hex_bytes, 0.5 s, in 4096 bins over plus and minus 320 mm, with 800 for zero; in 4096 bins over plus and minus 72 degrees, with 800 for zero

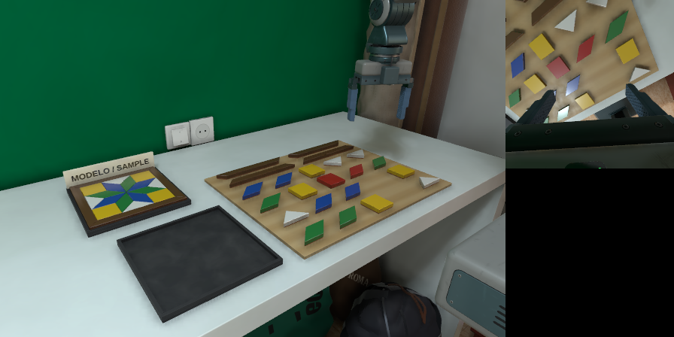R 287 235 804, 0 100 -1, 99 0 12, 110. Base. Camera 418, 0 42 91, 100 0 0

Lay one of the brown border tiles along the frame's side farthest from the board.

A0A6FA8D47F6801BCEA94800800800
